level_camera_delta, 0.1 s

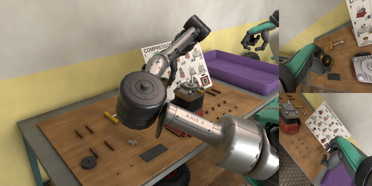R 498 293 976, -1 100 0, -88 0 48, 6, tips 17 32 106, 18 62 108, 6 44 74, -10 40 66, -21 39 59. L 82 330 743, -1 100 0, 88 1 -48, 26, tips 15 -18 124, 15 -73 125, 6 -45 63, -10 -43 56, -22 -42 51. Base. Camera 578, 0 46 89, 100 -1 0

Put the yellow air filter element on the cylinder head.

R500500500500500500499t500500500i500500500m500500500r500500500l500500500 L550475518500506500485t501485498i502514497m500500500r500501500l500500500
